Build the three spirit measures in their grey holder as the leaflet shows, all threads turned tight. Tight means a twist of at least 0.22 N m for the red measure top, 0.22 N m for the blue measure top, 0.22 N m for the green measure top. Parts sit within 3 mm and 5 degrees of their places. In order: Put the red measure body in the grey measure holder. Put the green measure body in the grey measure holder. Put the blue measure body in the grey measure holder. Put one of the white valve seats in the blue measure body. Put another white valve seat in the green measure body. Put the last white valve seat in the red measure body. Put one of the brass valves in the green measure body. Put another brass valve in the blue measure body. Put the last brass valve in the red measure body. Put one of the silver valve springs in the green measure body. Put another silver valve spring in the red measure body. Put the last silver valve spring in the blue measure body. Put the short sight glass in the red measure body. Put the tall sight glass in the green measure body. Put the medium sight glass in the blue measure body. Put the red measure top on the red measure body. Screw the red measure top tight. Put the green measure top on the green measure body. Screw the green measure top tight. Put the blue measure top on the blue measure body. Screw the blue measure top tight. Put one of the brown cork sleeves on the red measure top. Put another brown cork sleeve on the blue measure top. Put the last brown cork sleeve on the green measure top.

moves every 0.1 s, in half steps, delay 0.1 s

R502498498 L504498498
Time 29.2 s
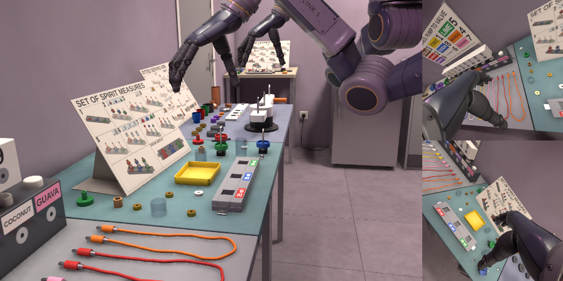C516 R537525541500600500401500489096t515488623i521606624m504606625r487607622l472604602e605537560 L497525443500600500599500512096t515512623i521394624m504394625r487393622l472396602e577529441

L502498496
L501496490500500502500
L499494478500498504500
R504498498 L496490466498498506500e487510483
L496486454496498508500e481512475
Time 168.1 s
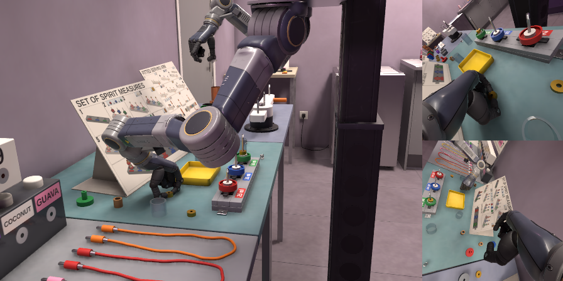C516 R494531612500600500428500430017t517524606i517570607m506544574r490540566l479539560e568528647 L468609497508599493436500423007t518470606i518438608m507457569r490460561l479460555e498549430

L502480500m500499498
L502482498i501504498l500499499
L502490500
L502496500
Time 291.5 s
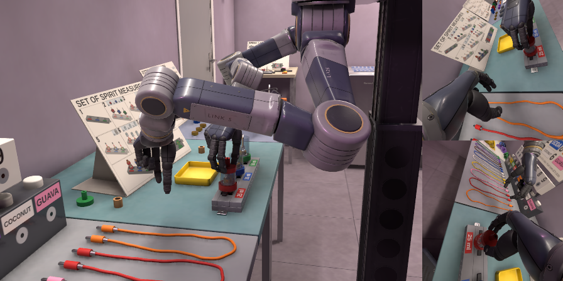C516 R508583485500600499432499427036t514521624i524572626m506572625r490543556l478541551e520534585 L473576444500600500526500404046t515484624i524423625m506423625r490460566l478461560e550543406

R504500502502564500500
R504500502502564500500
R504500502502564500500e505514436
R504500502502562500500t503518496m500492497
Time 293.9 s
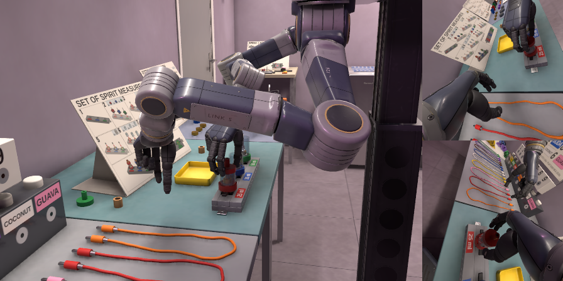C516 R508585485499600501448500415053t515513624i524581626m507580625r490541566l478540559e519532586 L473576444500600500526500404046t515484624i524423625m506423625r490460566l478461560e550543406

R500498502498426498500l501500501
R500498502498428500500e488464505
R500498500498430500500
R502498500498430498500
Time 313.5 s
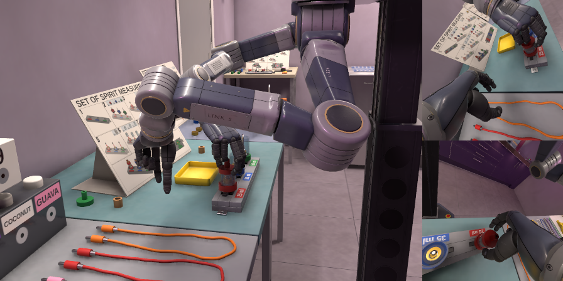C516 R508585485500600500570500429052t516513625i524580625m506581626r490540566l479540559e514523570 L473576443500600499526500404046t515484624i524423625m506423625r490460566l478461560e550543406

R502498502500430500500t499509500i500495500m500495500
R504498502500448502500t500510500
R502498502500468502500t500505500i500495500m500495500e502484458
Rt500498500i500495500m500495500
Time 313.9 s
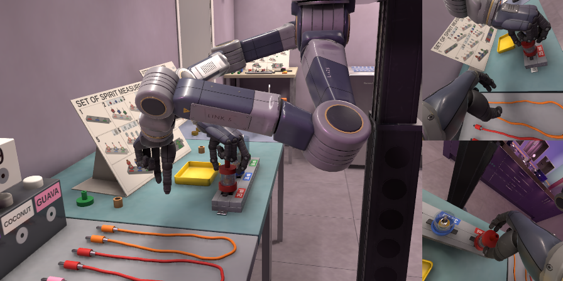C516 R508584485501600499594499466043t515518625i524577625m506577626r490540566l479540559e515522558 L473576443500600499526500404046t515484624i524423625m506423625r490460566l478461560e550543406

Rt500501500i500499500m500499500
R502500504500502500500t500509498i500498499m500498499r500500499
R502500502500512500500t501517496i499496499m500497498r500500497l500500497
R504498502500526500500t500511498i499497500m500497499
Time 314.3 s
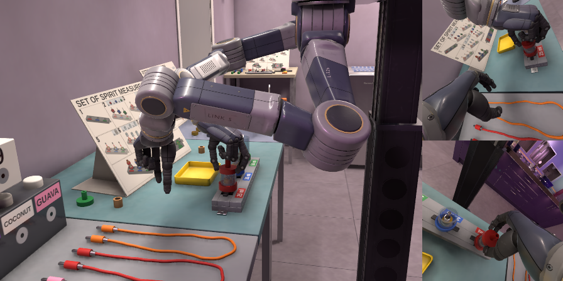C516 R508584485501600499596499471040t515519625i524573625m506575626r490540566l479540559e515521556 L473576444500600499526500404046t515484624i524423625m506423625r490460566l478461560e550543406

R504498502500540500500t500510498i499495499m500494498r500500497
R502498502500556500500m500493498r500500497l501501498
R502498502500564502500t502510498i500494499m500492498l501501498e500508570
R502498502500566502500t502511498r500500497l501501498
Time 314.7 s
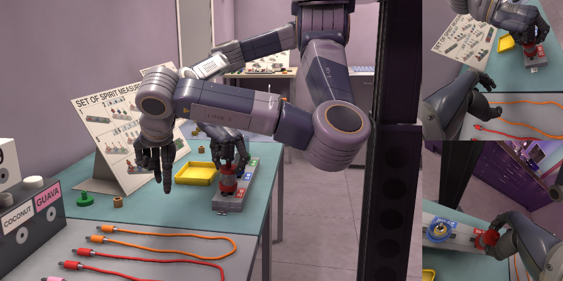C516 R508584485501600500583499444037t514522624i523573625m506576625r490540562l479540556e514523566 L473576444500600500526500404046t515484624i524423625m506423625r490460566l478461560e550543406

R502498500498568500500t503512498r500500497l500500498e503498564
R504498500498568500500t502514497i499493499m500492498l500500498
R502498502500566500500t502512498i499495499m500493499r500501497l500500498
R502498502500566500500t502511498l500501498e500472538
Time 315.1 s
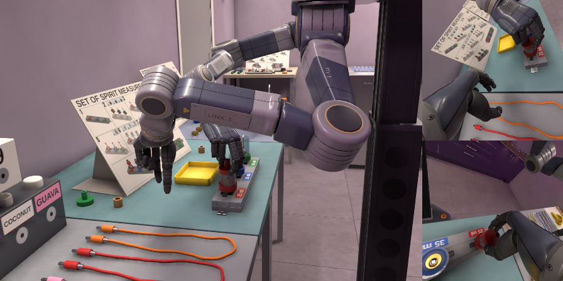C516 R508585485500600500539500408036t515522624i524572625m506575625r490540559l479541553e515522583 L473576444500600500526500404046t515484624i524423625m506423625r490460566l478461560e550543406

R502498502500566500500
R502500502500564500500t502513497i499494499r500501499e497468516
R502500502500562500500i499495499
R504498502500562500500t502512498r500501499
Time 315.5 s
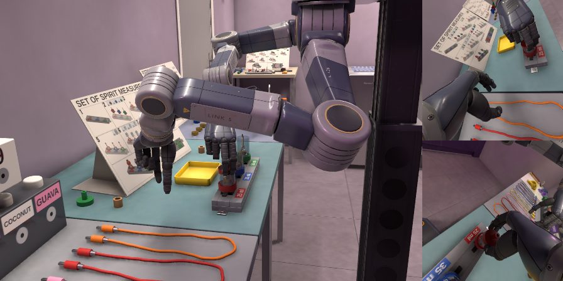C516 R508585485499600500496500400036t515522624i524572625m506575625r490541557l478541551e515516587 L473576443500600500526500404046t515484624i524423625m506423625r490460566l478461560e550543406

R504498502500562500500r500501499 L502498502
R502498502500564500500t502514497i499494499m500492498
R502498502500568500500t502515497i499493499r499502499
R502498500500568500500t502517496m500491497
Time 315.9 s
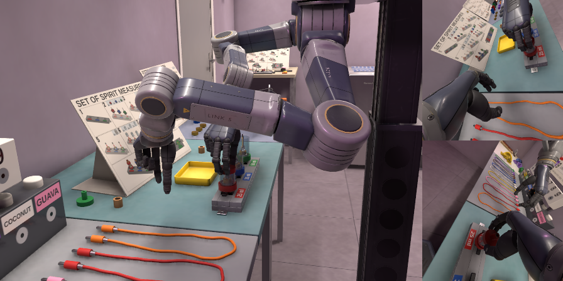C516 R508585485500600500451500413036t515522624i524572625m506575625r490542556l478542551e515518586 L473576443500600500526500404046t515484624i524423625m506423625r490460566l478461560e550543406

R500498500502568500500e502534452
R502498502502568500500t502516496
R502500502502568502500e503524436
R502500502502568500500
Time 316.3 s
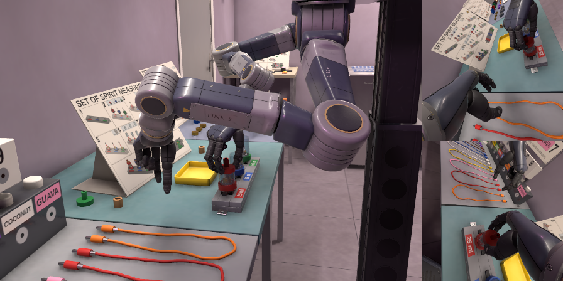C516 R508584485500600500414500448036t515522624i524572625m506575625r490543556l478542551e515526577 L473576444500600499526500404046t515484624i524423625m506423625r490460566l478461560e550543406

R502500502502568500500e508520429
R502498502502568500500
R504498502500564500500t502515497
R504500502500550500500t502511498i499495499m500494499e512508451
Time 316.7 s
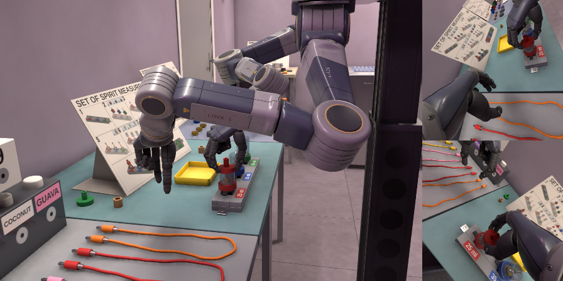C516 R508584485500600500400500504036t515523624i524572625m506575625r490543556l478542551e518532559 L473576443500600499526500404046t515484624i524423625m506423625r490460566l478461560e550543406

R504500502502534500500
R502498502502516500500
Rt501511498
hold
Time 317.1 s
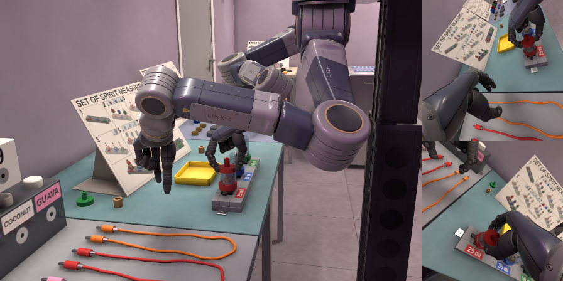C516 R508584485500600501403500525036t516522624i524572625m506575625r490543556l478542551e519533555 L473576443500600499526500404046t515484624i524423625m506423625r490460566l478461560e550543406

hold
Rt501507499i499497500m500496499
R502498502500498500500t500502500i500499500m500499500
Rt500499500i500501500m500501500
R502500502500496500500t500498500i500502500m500503500
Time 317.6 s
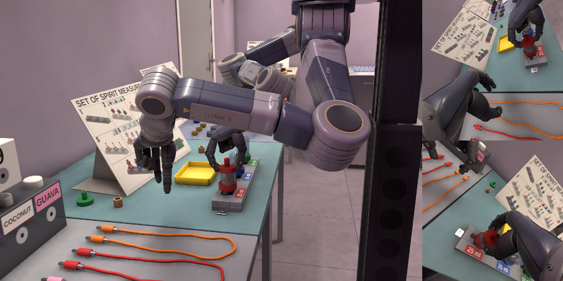C516 R508584485500600501403500524038t516521625i524573625m506575626r490543556l478542551e519532555 L473576443500600500526500404046t515484624i524423625m506423625r490460566l478461560e550543406

R502500502500482500500t500497500i500504500m500504500
R502498502500464500500t500494500i500506500m500505500r500499501l500500501
R502498502498442500500t499492500m500503500r500498504e485484553
R504500502498426500500t499495500r500499503l501498505
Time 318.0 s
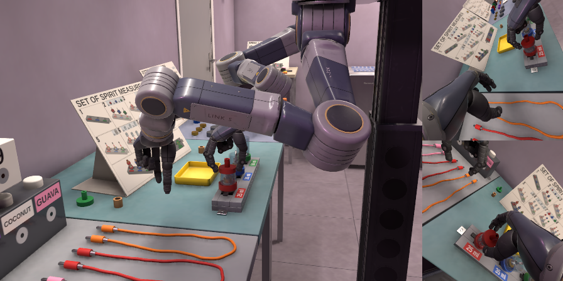C516 R508584485500600501400500497049t516515625i524579625m506580626r490542557l478542552e517531562 L473576443500600500526500404046t515484624i524423625m506423625r490460566l478461560e550543406

R504498504500422500500r500498506l500499503e488476577
R504498502500420500500i500501500r500500504l501497504
R504498500498420500500t500501500l501498503e496470570
R504498500498420500500r500500502l501499503
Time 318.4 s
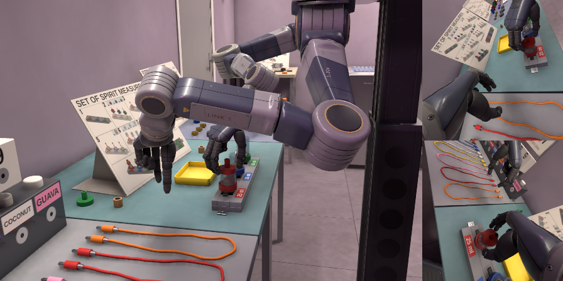C516 R508585485499600501420500440052t515513625i524580625m506580626r490541562l479539557e515525578 L473576444500600499526500404046t515484624i524423625m506423625r490460566l478461560e550543406

R502498502500418498500r500500502e495452552
R502500504500420498500r500500502
R502498502498430500500r500500502l500500501
R500496500498438500500l500500501
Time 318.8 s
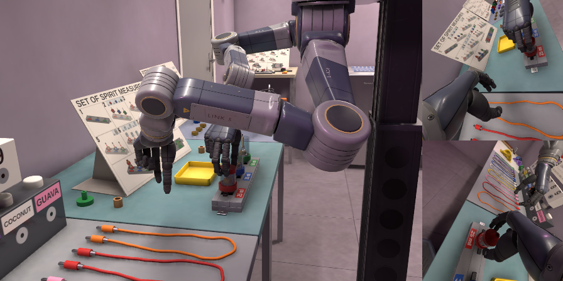C516 R509585485499600501461501408052t515513625i524580625m506580626r490541564l479539558e514517586 L473576444500600500526500404046t515484624i524423625m506423625r490460566l478461560e550543406

R500498500498440500500r500499501
R500498500498440500500r500499501
R502498502500440500500
R504498502500434500500e509558480
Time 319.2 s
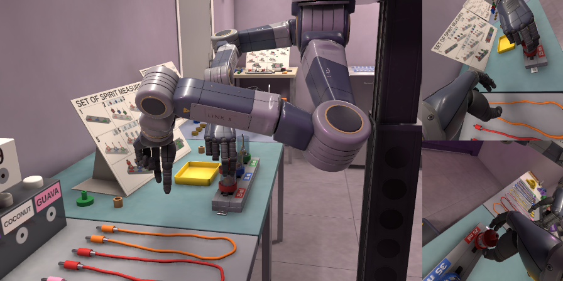C516 R508585485499600500512500401052t515513625i524580625m506580626r490540566l478539559e515517586 L473576444500600499526500404046t515484624i524423625m506423625r490460566l478461560e550543406

R504498502500426498500
R502500502500420500500
R502500500500418500500
R502500502500420500500e494492420
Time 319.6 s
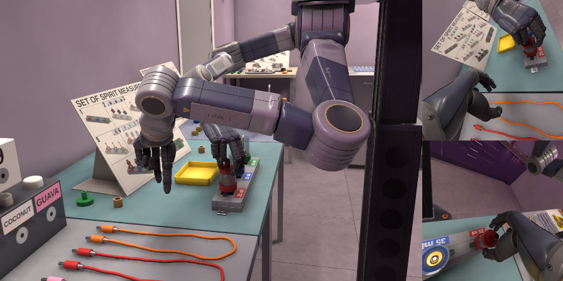C516 R508585485500600500559500419052t515513625i524580625m506580626r490540566l478539559e515525579 L473576444500600499526499404046t515484624i524423625m506423625r490460566l478461560e550543406

R502498502500420500500t500501500i500499500m500499500
R502498502500430502500t500505500i500495500m500495500
R504498502500446502500
R502498504500468500500t500505500i500495500m500495500
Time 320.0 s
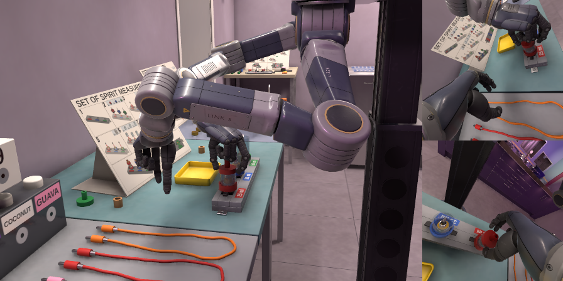C516 R508584485500600499594499467045t515517625i524576625m506577626r490540566l478539559e515522558 L473576443500600499526500404046t515484624i524423625m506423625r490460566l478461560e550543406

Rt500505500i500495500m500494500
R502500502i500495500
R502500502500502502500t500501499i500499500m500499499
R502500500500512502500t500507499i499499500m500497499r500500499e497496510
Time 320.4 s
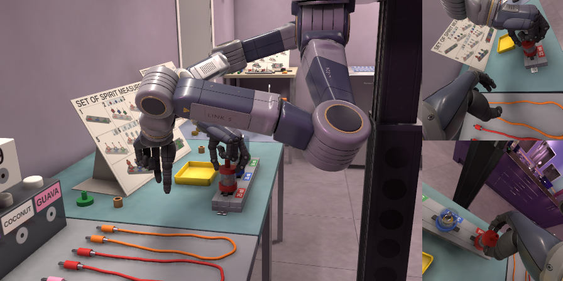C516 R508584485501600499596499471038t515519625i524572625m506573626r490540566l478539559e515522557 L473576444500600499526499404046t515484624i524423625m506423625r490460566l478461560e550543406

R504498500500524500500t501514497i499496499m500495498r500500497l501501498
R502498502500540500500t501518497i499493499m500492498
R502500504500558500500r500500497l501501497
R502498502500566500500t501511498i500495499r500500497e502510572
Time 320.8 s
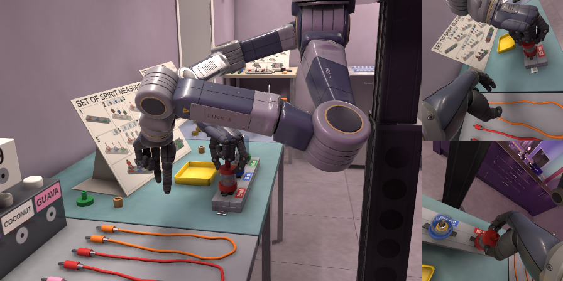C516 R508585485500600500586500449035t515522624i524571625m506573625r490540564l479540557e514523563 L473576443500600500526500404046t515484624i524423625m506423625r490460566l478461560e550543406

R504498502500566500500l500500498
R504500502500566500500r500500497l500500498e505502564
R502498500498568502500t502512498i499495499l500500498
R502498502500568502500t502514497i499494499m499491498r500501497l500501498e503484550
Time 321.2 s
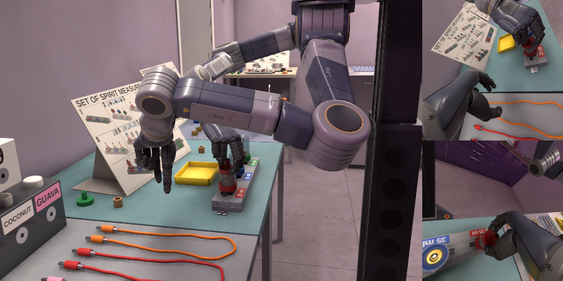C516 R508585485500600500550500413035t515521624i524571625m507573625r490540561l479540555e515524578 L473576444500600499526500404046t515484624i524423625m506423625r490460566l478461560e550543406

R502498502500566500500t502515497r500501497l500501498
R502498502500566500500t502513497i499495499m499492498l500501498
R502498502500566500500t502514497i499494499r500501498l500501498
R504500502500564500500t502512497i499495499e496478504
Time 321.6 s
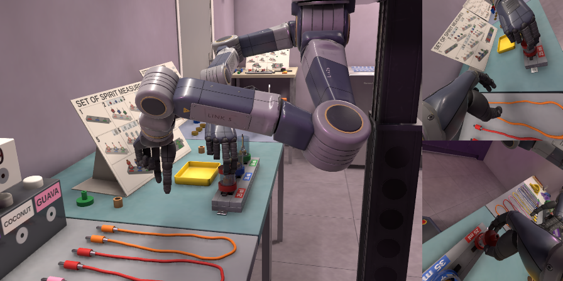C516 R508585485499600500502500400035t515521624i524571625m506573625r490541557l478541552e515520587 L473576443500600500526500404046t515484624i524423625m506423625r490460566l478461560e550543406

R504500502500562500500t502514497m500492498r500501499
R502500502500562500500t502513497r500501499
R502498502502566500500t502514497i499494499
R502498502502568500500t501515497m500491498r499501499
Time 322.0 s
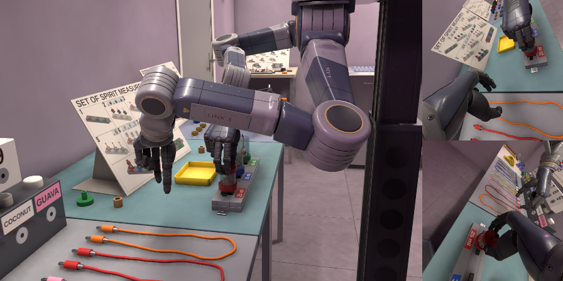C516 R508585485499600499456499410035t515521624i523571625m506573625r490542556l478542551e515519587 L473576443500600500526500404046t515484624i524423625m506423625r490460566l478461560e550543406

R502498502500568500500e504536462
R502500502500568500500
R502500502502568500500e503530440
R502500502504570500500t501513498
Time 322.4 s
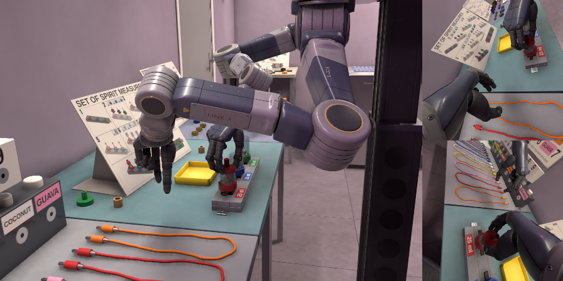C516 R508584485499600499414499449035t515522624i523571625m506573625r489543556l478542551e516529577 L473576444500600499526499404046t515484624i524423625m506423625r490460566l478461560e550543406

R502500502502570500500e504518430
R504500504502568498500
R504500504502568498500t501512497i500495499m500493498
R504500504502562500500i500496499m500494498
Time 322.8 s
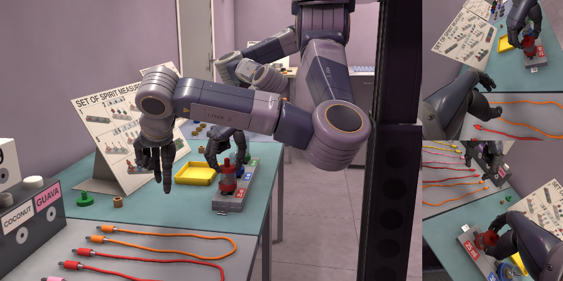C516 R508584485500600499400500499035t515521625i523571625m506572625r489543556l478542551e518533563 L473576443500600499526499404046t515484624i524423625m506423625r490460566l478461560e550543406

R504500502502548500500t501510498i500497499e509506449
R504500502502532500500t501509498m500495498
R504498502502516500500
Rt501511498i499496499m500493498
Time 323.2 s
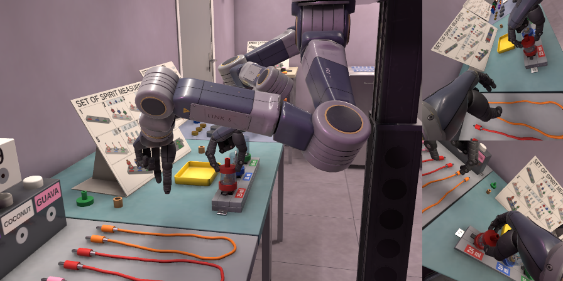C516 R508584485499600501403499525036t515521624i524571625m506573625r489543556l478542551e520535555 L473576443500600500526500404046t515484624i524423625m506423625r490460566l478461560e550543406

Rt501512498
hold
Rt501507499i500497500m500496499
Rt500501500i500499500m500499500
R502498502500498500500t500499500i500501500m500501500
Rt500497500i500503500m500503500
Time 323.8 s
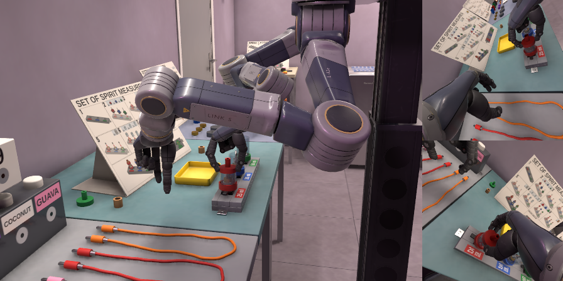C516 R508584485499600501403499524038t515520625i524572625m506574625r489543556l478542551e520535555 L473576443500600499526500404046t515484624i524423625m506423625r490460566l478461560e550543406

R502500502500492500500t500496500i500504500m500504500
R502500502500476500500t500494500i500507500m500506500r500499501l500499501
R502498502500458500500r501497503l500500503
R502498502500438500500r500498506l500499503e485482559
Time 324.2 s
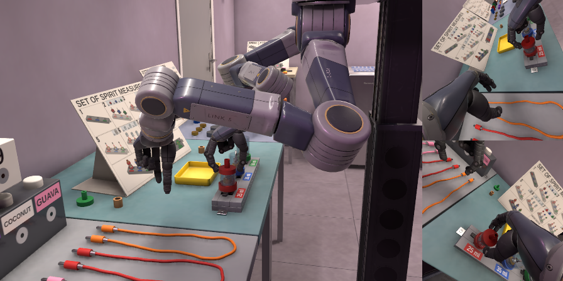C516 R508585485499600501401499512047t515515624i524577625m506579625r490542556l478541551e519534557 L473576443500600500526500404046t515484624i524423625m506423625r490460566l478461560e550543406

R502498502500426500500l501498506
R504498504500422498500r500500503e488476579
R504500502498420498500r500500502l501500503
R502498502498420500500i500501501r500500502l501500502e496470572
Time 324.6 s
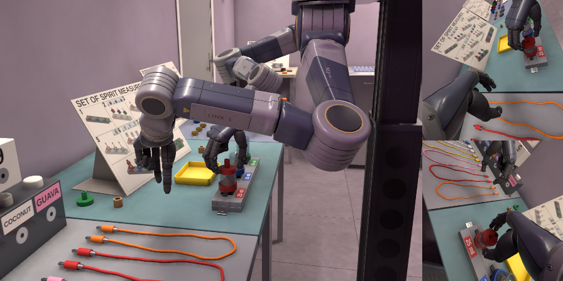C516 R508584485500600501410500457051t515513624i524579625m506580625r490540562l478539557e517530572 L473576444500600499526500404046t515484624i524423625m506423625r490460566l478461560e550543406

R504498502500420500500r500500502
R504498502500420500500r500500502e494454546
R502500502498422498500r500500502l500500501
R500498502498430498500r500500502
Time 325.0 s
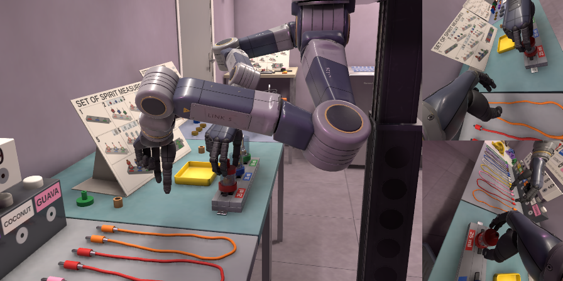C516 R509585485499600501452501412052t515513624i524580626m506580625r490540564l479539559e515522585 L473576444500600500526500404046t515484624i524423625m506423625r490460566l478461560e550543406

R500496500498438500500
R500498500498440500500
R500498500500440500500
R502498502500436500500
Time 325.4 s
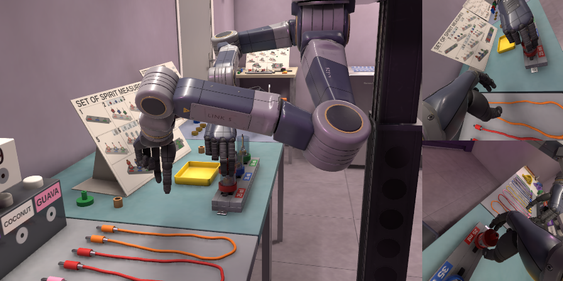C516 R508585485499600500498500400052t515513624i524580626m506580625r490540566l479539559e515516587 L473576443500600499526500404046t515484624i524423625m506423625r490460566l478461560e550543406

R504498502498428498500
R504500502498422500500e498526452
R502500500500420500500
R502498500500420500500
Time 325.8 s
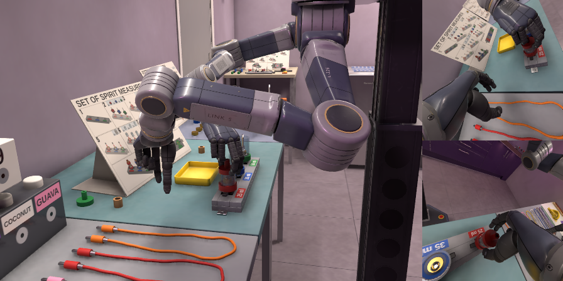C516 R508585485500600499551500414052t515513624i524580626m506580625r490540566l479539559e515523581 L473576444500600499526499404046t515484624i524423625m506423625r490460566l478461560e550543406

R504498502500420500500e496492416
R504498502500424502500
R502498502500438502500
R502500502500456500500
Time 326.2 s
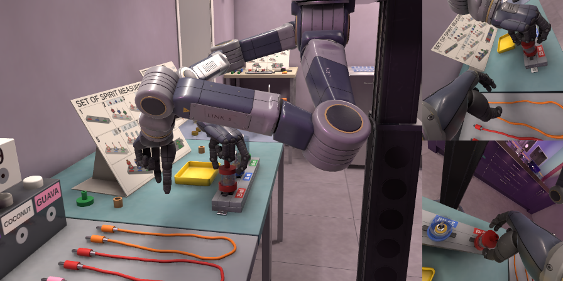C516 R508584485500600499590499457052t515513624i524580626m506580625r490540566l479539559e514522564 L473576443500600499526499404046t515484624i524423625m506423625r490460566l478461560e550543406

R502500502500478500500
hold
hold
R502498502
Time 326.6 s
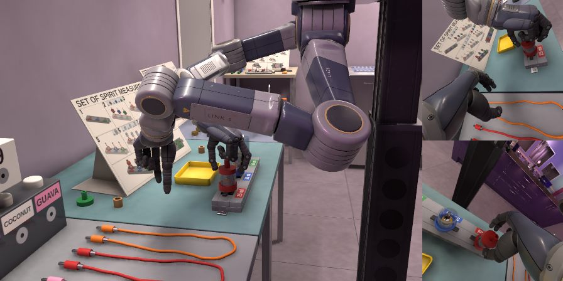C516 R508584485501600499595499470052t515513624i524580626m506580625r490540566l479539560e515522557 L473576444500600499526500404046t515484624i524423625m506423625r490460566l478461560e550543406

Rt500501500i500499500m500499500
R498500500t500507499i500496499m500497499r500500499l500500499
R496500500t500504500i500495500m500496500r500500501l501500500
Rt500511500i500488500m500488500
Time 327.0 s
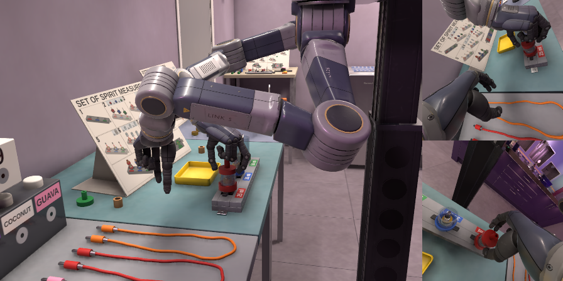C516 R508585485501600499595499470047t515516624i524578625m506579625r490540565l478539559e515521556 L473576444500600499526500404046t515484624i524423625m506423625r490460566l478461560e550543406

Rt500510500i500489500m500489500r500500501l500500501
Rt500506499i499497499m500498499r500500499l500500499
Rt502519495i499494497m500496497r500500497l500500498
Rt503531490i498488496m499490495
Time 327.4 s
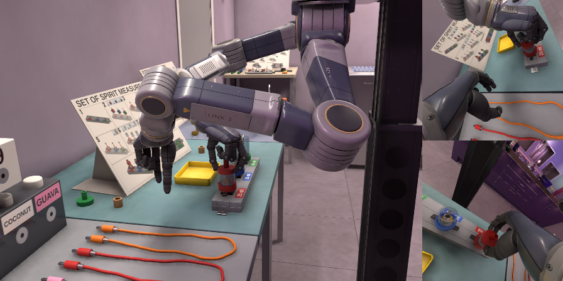C516 R507584485501600499595499470038t515520625i524573626m506573625r490540566l479539559e515521556 L473576444500600499526500404046t515484624i524423625m506423625r490460566l478461560e550543406

Rt503531490i498485496m499487495r500500497l501500497
R504498502500508500500t503531490i498481496m499483495r500500497
R504500502500518500500l501501498
R502500502500528500500r500500497l500500498e496500530
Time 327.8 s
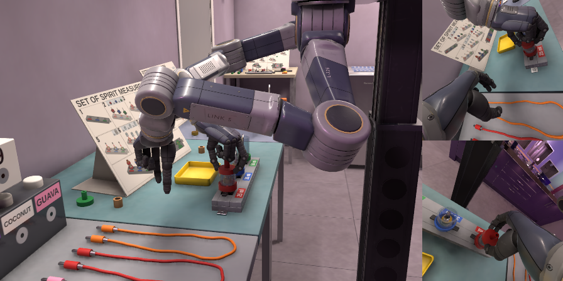C516 R507585485501600499594499466034t515523624i524572625m506573625r490540562l479539556e515522557 L473576443500600500526500404046t515484624i524423625m506423625r490460566l478461560e550543406

R502500502500538500500t503532489i498483496r500500497l500500498
R502500502500550500500
R502500502500558500500r500501497l500501498
R502500502498560500500e501504562
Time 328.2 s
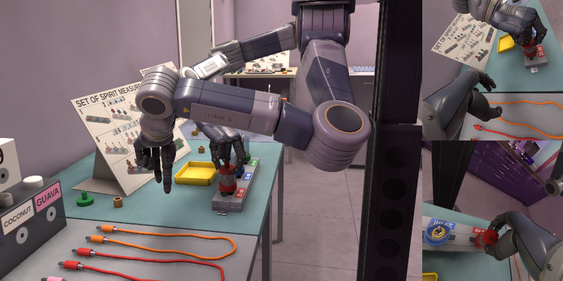C516 R507585485500600500574500433034t514523624i525572625m506573625r490540559l479540554e514524570 L473576444500600500526500404046t515484624i524423625m506423625r490460566l478461560e550543406

R502500502498558502500
R502500502500558502500t504532489r500501499l500501498
R502500502500560500500
R500500502500560500500e502482538
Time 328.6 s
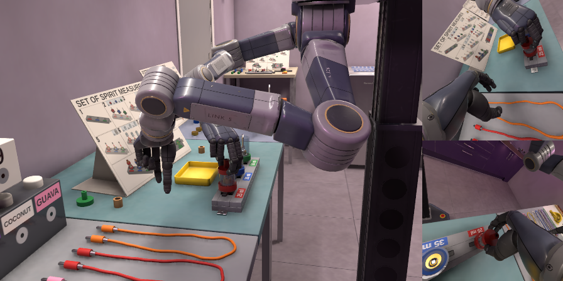C516 R507585485499600500543500410034t515523624i525572625m506573625r490541557l478541552e515523580 L473576444500600499526500404046t515484624i524423625m506423625r490460566l478461560e550543406

R500500502500560500500r499501499
R502500502500560500500e495460520
R502500502500560500500
R502500502500560500500r500502499e500494506
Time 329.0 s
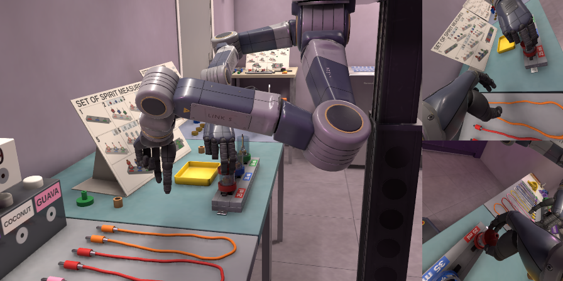C516 R507585485499600500498500400034t515523624i525572625m506573625r490542556l478541551e515517586 L473576444500600499526500404046t515484624i524423625m506423625r490460566l478461560e550543406

R502500502500560500500
R502500502500560500500
R502500502500560500500
R500500500500562502500
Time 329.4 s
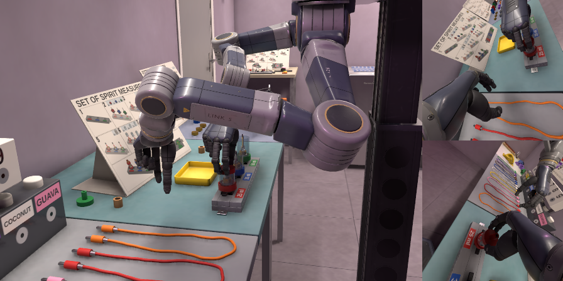C516 R508585485500600500450500414034t514523624i525572625m506573625r490543556l478542551e515520586 L473576443500600499526500404046t515484624i524423625m506423625r490460566l478461560e550543406

R500500500500562502500
R500500502500560500500e502528460
R500500502500558500500
R500500502500554502500
